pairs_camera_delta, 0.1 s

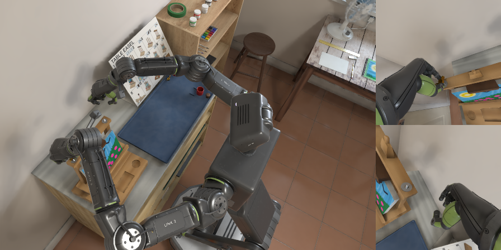R -345 -86 1165, -9 54 84, -99 3 -13, 17, tips 17 24 107, 17 70 108, 6 44 74, -10 40 66, -21 39 60. L -403 107 971, -10 52 85, 98 22 -2, 2, tips 16 -35 124, 16 -59 126, 7 -45 62, -10 -43 56, -22 -42 51. Base. Camera 1276, 10 -53 -84

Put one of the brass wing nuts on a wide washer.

R: position x=+0 y=+0 z=+0 grip=-1 thumb thumb_x=+0 thumb_y=+0 thumb_z=+0 index index_x=+0 index_y=-1 index_z=+0 middle middle_x=+0 middle_y=+0 middle_z=-1 ring ring_x=+0 ring_y=+0 ring_z=-1 little little_x=+0 little_y=+0 little_z=+0 | L: position x=+0 y=+2 z=+3 grip=-2 thumb thumb_x=+1 thumb_y=-11 thumb_z=-4 index index_x=+2 index_y=+12 index_z=-4 middle middle_x=+0 middle_y=+0 middle_z=+0 ring ring_x=+0 ring_y=+1 ring_z=+0 little little_x=+0 little_y=+0 little_z=+0 | base forward=+0 left=+0 turn_left=+0.0
